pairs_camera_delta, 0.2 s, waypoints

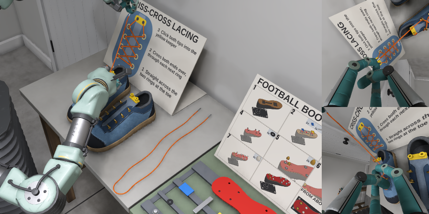R -165 -103 1252, 8 -33 94, -4 94 33, 11, tips 0 24 113, 7 4 146, -7 4 147. L -100 -311 1258, 37 41 83, -67 74 -6, 10, tips 0 -28 101, 5 -1 143, -5 -1 143. Base. Camera 1000, 0 -72 -70

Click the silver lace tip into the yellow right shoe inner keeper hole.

R: position x=+0 y=+0 z=+0 rotation rx=-0.7 ry=-0.5 rz=+0.1 grip=-1 thumb thumb_x=+0 thumb_y=+0 thumb_z=-2 index index_x=-1 index_y=+1 index_z=-1 middle middle_x=+1 middle_y=-1 middle_z=-1 | L: position x=+0 y=+1 z=+0 rotation rx=-0.1 ry=+0.0 rz=-0.1 grip=+6 thumb thumb_x=+0 thumb_y=-1 thumb_z=+1 index index_x=-13 index_y=+1 index_z=-7 middle middle_x=+16 middle_y=+0 middle_z=-9 | base forward=+0 left=+0 turn_left=+0.0
